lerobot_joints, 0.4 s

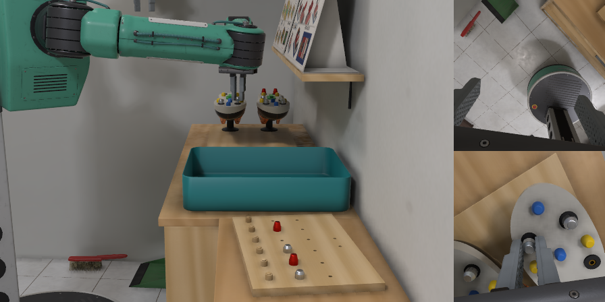R joints 83 29 -81 90 -96 96 -156, 630 -114 168, -1 0 -100, -59 81 0, 15. L joints 143 53 -125 93 120 -98 33, 552 373 436, 0 0 -100, 0 -100 0, 110. Torso joints 606. Base. Camera -349 -1545 431, 53 81 -24, 84 -55 0
{"right_j1.pos": 83.0, "right_j2.pos": 28.7, "right_j3.pos": -81.1, "right_j4.pos": 89.8, "right_j5.pos": -96.1, "right_j6.pos": 95.7, "right_j7.pos": -155.6, "right_grip.pos": 13, "left_j1.pos": 142.9, "left_j2.pos": 52.7, "left_j3.pos": -124.9, "left_j4.pos": 93.5, "left_j5.pos": 119.9, "left_j6.pos": -98.3, "left_j7.pos": 33.4, "left_grip.pos": 100, "t1.pos": 606.2, "forward.pos": 0.0, "left.pos": 0.0, "turn_left.pos": 0.0}

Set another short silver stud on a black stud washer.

{"right_j1.pos": 82.7, "right_j2.pos": 28.8, "right_j3.pos": -81.3, "right_j4.pos": 90.0, "right_j5.pos": -96.4, "right_j6.pos": 95.4, "right_j7.pos": -155.5, "right_grip.pos": 0, "left_j1.pos": 143.0, "left_j2.pos": 52.8, "left_j3.pos": -124.9, "left_j4.pos": 93.6, "left_j5.pos": 119.9, "left_j6.pos": -98.4, "left_j7.pos": 33.4, "left_grip.pos": 100, "t1.pos": 606.4, "forward.pos": 0.0, "left.pos": 0.0, "turn_left.pos": 0.0}
